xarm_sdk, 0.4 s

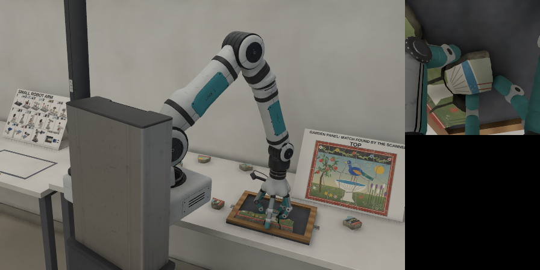R 500 -165 28, 0 0 -100, 56 -83 0, 54, tips 0 -35 146, 100 -32 139, 21 28 146, -21 28 146, -103 -34 138. Base. Camera -648 -639 746, 77 55 -33, 59 -80 5
arm.set_servo_cartesian([499.5, -164.7, 28.4, -179.9, -0.1, 34.1])
arm.set_gripper_position(292)
arm.move_thumb(0.0, -35.3, 146.5)
arm.move_index(100.2, -32.5, 139.1)
arm.move_middle(20.6, 28.4, 146.0)
arm.move_ring(-20.9, 28.2, 146.3)
arm.move_little(-103.2, -33.6, 137.6)
base.move(0.0, 0.0, 0.0)

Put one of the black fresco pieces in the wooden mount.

arm.set_servo_cartesian([500.3, -166.2, 45.1, -179.9, -0.4, 34.4])
arm.set_gripper_position(346)
arm.move_thumb(0.0, -40.4, 146.5)
arm.move_index(112.3, -36.3, 129.5)
arm.move_middle(23.9, 32.8, 146.1)
arm.move_ring(-24.0, 32.4, 146.4)
arm.move_little(-111.9, -36.1, 129.5)
